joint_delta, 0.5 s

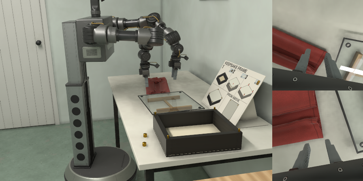R joints 88 3 -109 116 -68 -16 16, 379 -16 76, 6 11 -99, 9 -99 -11, 38. L joints 98 -10 -127 62 -66 28 -3, 570 29 113, -9 9 -99, 23 -97 -11, 36. Torso joints 769. Base. Camera 480 -1988 639, -9 95 -29, 100 8 -4

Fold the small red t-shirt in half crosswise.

R458499476451522469467500 L421455516466494428427500 T502 B500500500
